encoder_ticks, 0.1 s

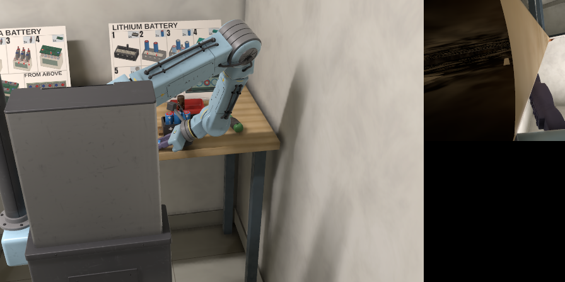R joints 76 67 28 116 17 53 10, 372 -180 16, 30 83 -47, -94 33 0, 29. Torso joints 558. Camera -1031 -73 835, 85 -16 -50, -18 -98 1
2908,2808,2366,3370,2242,2654,2166,29,558

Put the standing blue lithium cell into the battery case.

2907,2807,2365,3370,2242,2654,2166,11,558
